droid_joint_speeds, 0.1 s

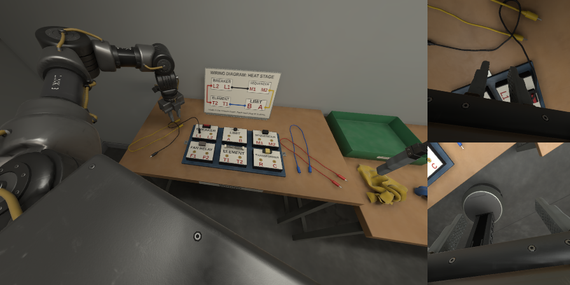R joints -40 139 56 122 -73 31 165, 436 -304 339, 0 0 -100, 0 -100 0, 110. L joints 104 55 -118 95 -75 3 22, 510 470 137, 3 7 -100, 96 -28 0, 30. Torso joints 803. Base. Head 28 53. Camera 116 34 641, 54 29 -79, 47 -88 0

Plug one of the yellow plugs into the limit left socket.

[0.00, -0.01, -0.01, 0.00, 0.00, 0.00, -0.01, 0.00, -0.22, 0.31, 0.26, -0.44, 0.22, 0.47, 0.53, 0.72, 0.000, 0.000, 0.000, 0.00, 0.00, 0.00]
